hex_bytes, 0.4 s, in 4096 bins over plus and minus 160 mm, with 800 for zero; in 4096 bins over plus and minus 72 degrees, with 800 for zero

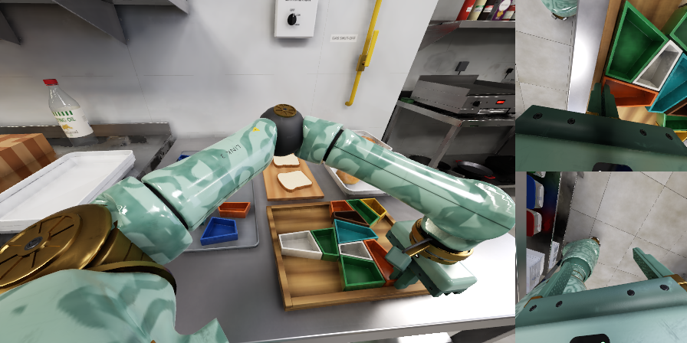R 399 218 -185, 0 100 0, 63 0 -77, 110. L 289 391 183, 0 100 3, -11 -3 99, 3. Base. Head 50 34. Camera 1305, 0 56 83, 100 0 0

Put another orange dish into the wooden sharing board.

800800800800800800000800805802800800800D58800800800800800
